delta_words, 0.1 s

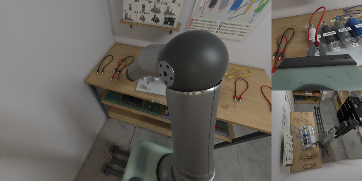R 64 495 545, 34 55 76, 91 0 -41, 14. Base. Camera 1422, 0 80 59, 100 0 0

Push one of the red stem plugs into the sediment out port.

R down 6 near 1 tipaway 0 close 14
